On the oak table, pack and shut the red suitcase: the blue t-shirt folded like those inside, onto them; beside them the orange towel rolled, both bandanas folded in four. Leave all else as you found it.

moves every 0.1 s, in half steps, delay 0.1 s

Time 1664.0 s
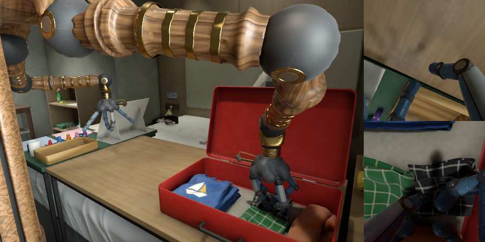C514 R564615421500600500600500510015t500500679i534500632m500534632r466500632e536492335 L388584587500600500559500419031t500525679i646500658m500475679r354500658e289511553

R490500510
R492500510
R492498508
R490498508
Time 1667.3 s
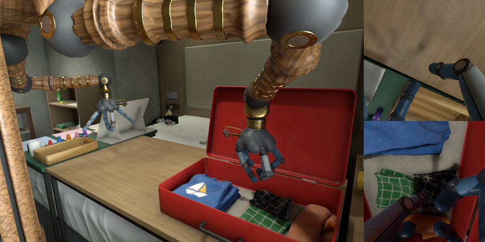C514 R555591428500600500599500511015t500500679i534500632m500534632r466500632e537479333 L388584587500600500559500419031t500525679i646500658m500475679r354500658e289511553

R497458488e498472492
R497458488e496468494
R495460486
R497462486
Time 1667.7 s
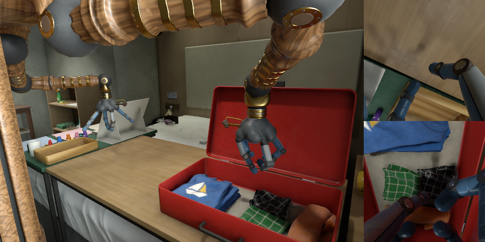C514 R554582425500600500599500511015t500500679i534500632m500534632r466500632e535472330 L388584587500600500559500419031t500525679i646500658m500475679r354500658e289511553

R497466488
R496476490
R498484492
R498490496
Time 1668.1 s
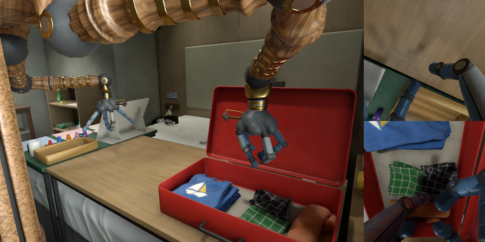C514 R554577423500600500599500511015t500500679i534500632m500534632r466500632e533469328 L388584587500600500559500419031t500525679i646500658m500475679r354500658e289511553

hold
hold
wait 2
R500498500 L500498500 B499500500
R502498502 L502498504 B497500500
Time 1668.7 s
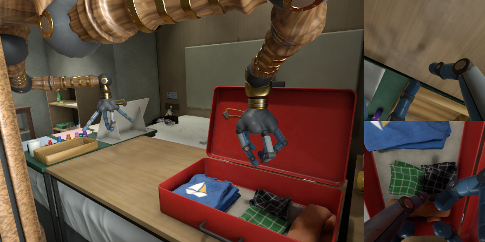C514 R554576423500600500599500511015t500500679i534500632m500534632r466500632e533468327 L388584587500600500559500419031t500525679i646500658m500475679r354500658e289511553

R504498506 L504498506 B496500500
R506498506 L506498506 B494500500
R508500508 L508500508 B493500500
R510500510 L510500510 B492500500
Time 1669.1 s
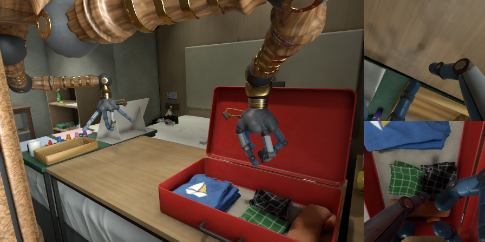C514 R554576423500600500599500511015t500500679i534500632m500534632r466500632e533469327 L388584587500600499559500419031t500525679i646500658m500475679r354500658e290511552

R509498512e511498521 L511498513 B491500500
R511498515 L513498515 B489500500
R515498517 L511498517 B488500500
R515498519 L513498517 B487500500
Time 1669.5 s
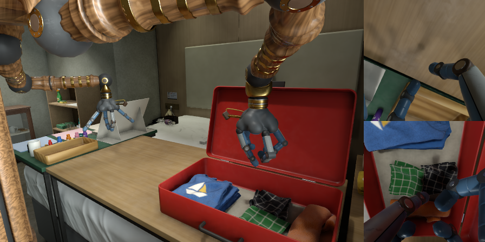C514 R554577423500600500599500511015t500500679i534500632m500534632r466500632e532469328 L388584587500600499559500419031t500525679i646500658m500475679r354500658e290510550

R515498519 L515498519 B487500500
R517498519 L517500521 B486500500
R517498521 L519500521 B485500500
R517498523 L519498521e525492515 B485500500
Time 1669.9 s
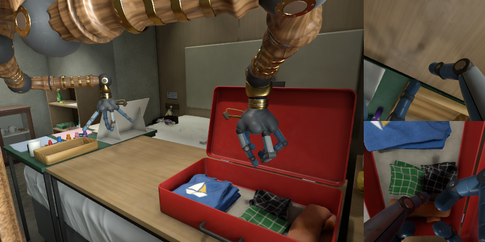C514 R554577423500600500599500511015t500500679i534500632m500534632r466500632e530471327 L388584587500600499559500419031t500525679i646500658m500475679r354500658e291510548

R519498523e514502535 L519498523 B484500500
R521498525 L519498523 B483500500
R519498523 L519498523 B483500500
R519498523 L519498523 B484500500
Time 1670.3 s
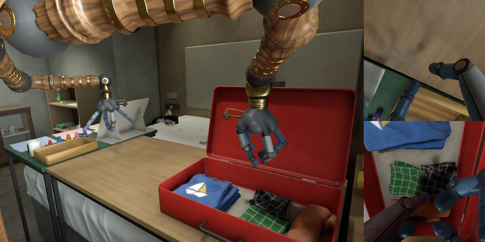C514 R554577423500600500599500511015t500500679i534500632m500534632r466500632e527471328 L388584587500600499559500419031t500525679i646500658m500475679r354500658e292509546

R521498523 L521498525 B484500500
R519498525 L521498525 B484500500
R519498523 L519498523 B484500499
R519498521e511502533 L517498521e530492511 B484500500
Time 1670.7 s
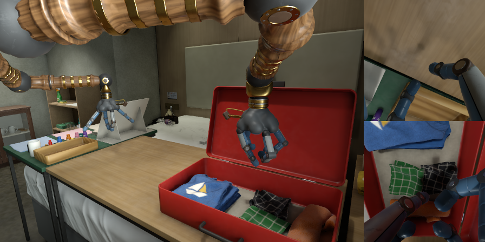C514 R554577423500600500599500511015t500500679i534500632m500534632r466500632e525473328 L388584587500600499559499419031t500525679i646500658m500475679r354500658e294509543

R517498521 L517498521e530490511 B484500500
R515498521 L517498521 B485500500
R515498519 L517500519 B486500500
R515498519 L515498517 B487500500
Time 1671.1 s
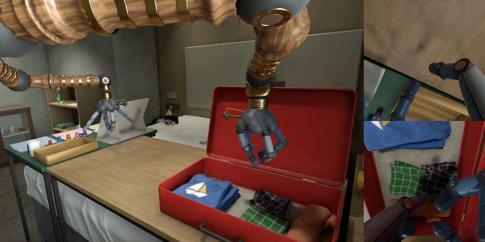C514 R554577423500600500599500510015t500500679i534500632m500534632r466500632e522473328 L388584587500600499559500419031t500525679i646500658m500475679r354500658e295507540

R515498517 L513498517 B488500500
R511498517 L513498515 B489500500
R511498515 L511498513 B490500500
R510498510 L509498512 B491500500
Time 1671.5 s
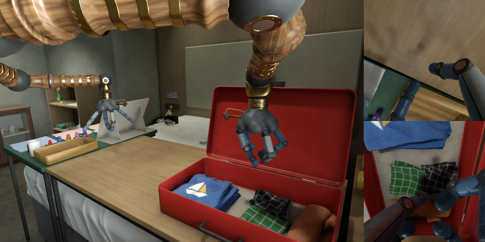C514 R554577423500600500599500511015t500500679i534500632m500534632r466500632e520475328 L388584587500600499559500419031t500525679i646500658m500475679r354500658e296507537

R508498510 L508500510 B493500500
R506498508 L506500506 B494500500
R504500506 L506498506 B495500500
R504500504 L504498504 B496500500
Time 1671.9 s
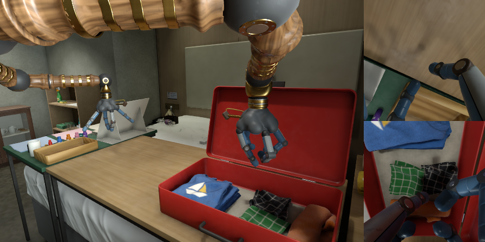C514 R554577423500600500599500511015t500500679i534500632m500534632r466500632e519475328 L388584587500600499559500419031t500525679i646500658m500475679r354500658e297507535

L500498502
hold
hold
hold
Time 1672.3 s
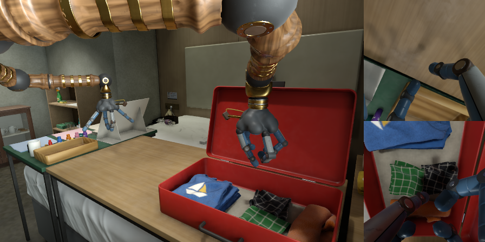C514 R554577423500600500599500511015t500500679i534500632m500534632r466500632e518476329 L388584587500600500559500419031t500525679i646500658m500475679r354500658e297506535

hold
hold
R496492498500496500500
R496484500500490500500
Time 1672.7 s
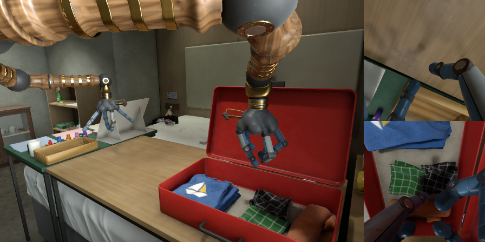C514 R554576423500600500599500512015t500500679i534500632m500534632r466500632e518475328 L388584587500600500559500419031t500525679i646500658m500475679r354500658e297506535

R496474500500482500500
R494466498500476500500
R492460500500472500500
R492458500500470500500
